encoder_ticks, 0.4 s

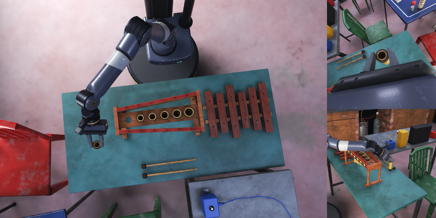R joints 41 34 49 32 55 -42, 620 -364 269, 77 -10 -63, -13 -99 0, 35. Torso joints 286. Base. Camera 614 -73 1306, -11 2 -99, 12 99 0
2520,2435,2608,2414,2678,1566,35,286,0,0,2048

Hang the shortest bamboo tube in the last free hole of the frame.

2502,2280,2746,2424,2703,1556,0,286,0,0,2048
